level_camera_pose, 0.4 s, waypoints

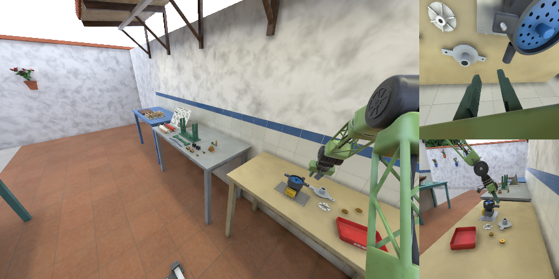R 666 600 698, 21 90 38, -88 0 47, 33. Base. Camera 740, 0 43 90, 100 0 0
R666650424521590538412500547033 B500500500

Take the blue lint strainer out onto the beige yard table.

R640647426517590540408500538033
